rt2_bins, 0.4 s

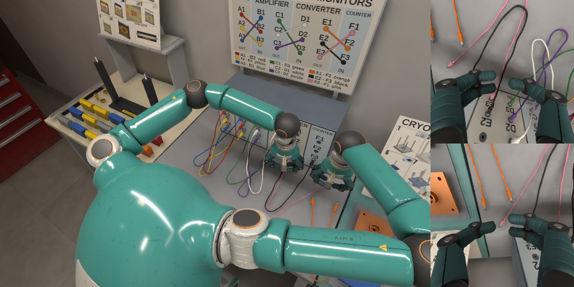R 441 -338 113, 11 4 -99, 0 100 4, 19, tips 0 -19 130, 12 17 131, -12 17 130. L 429 -185 119, 13 0 -99, -32 95 -4, 18, tips 0 18 129, 12 -17 131, -12 -17 130. Base. Camera -116 -348 868, 52 43 -74, 55 -83 -10

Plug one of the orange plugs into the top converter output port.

0 128 128 128 128 128 128 217 128 128 128 128 128 128 128 128 128 128 128 128 128 128 128 218 128 128 128 128 128 128 128 128 128 128 95 128
